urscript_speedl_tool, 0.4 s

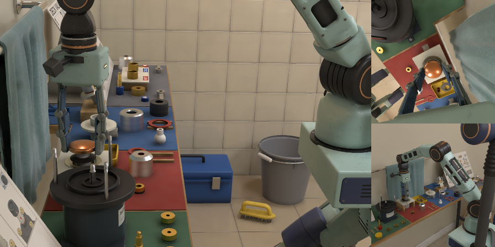R -184 422 995, 0 100 0, -99 0 13, 52. Base. Camera 521, 1 36 93, 100 -3 0

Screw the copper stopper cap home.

speedl(in_tool([0.000, 0.000, 0.000, 0.00, 0.00, 0.31]), a=5)
rq_move(180)
set_base([0.000, 0.000, 0.000])
